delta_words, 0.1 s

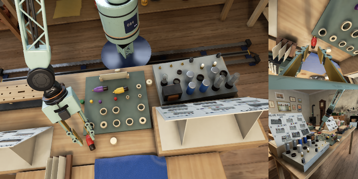R -281 798 192, 23 88 -42, 89 -1 46, 43. Base. Camera 880, -7 88 47, 100 8 0

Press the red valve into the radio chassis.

R down 8 away 1 tipleft 1 B500500500
